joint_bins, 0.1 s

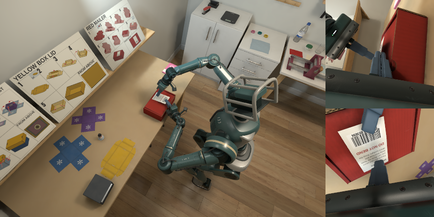R joints 115 19 -113 76 -62 57 52, 577 -17 908, 24 35 -90, -2 93 36, 0. L joints 62 38 -84 124 -17 -50 -6, 499 -9 887, 82 -56 -6, -5 4 -100, 0. Torso joints 236. Base. Camera 204 707 1957, 23 -50 -83, -87 -49 6

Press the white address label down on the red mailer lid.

127 128 127 129 127 126 129 0 128 128 128 128 128 128 128 0 128 128 128 128
